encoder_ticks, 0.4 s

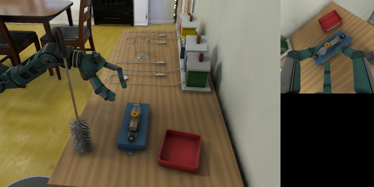R joints 45 12 110 16 -44 142, 469 -394 146, 39 -59 -71, -80 17 -58, 55, tips 0 -36 152, 31 18 152, -31 18 152. Torso joints 845. Base. Camera 165 -974 584, 48 67 -57, 81 -58 -1
2564,2187,3302,2224,1553,3668,55,0,-36,152,31,18,152,-31,18,152,845,0,0,2048

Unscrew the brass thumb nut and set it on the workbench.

2571,2171,3326,2244,1542,3653,55,0,-36,152,31,18,152,-31,18,152,845,11,0,2032
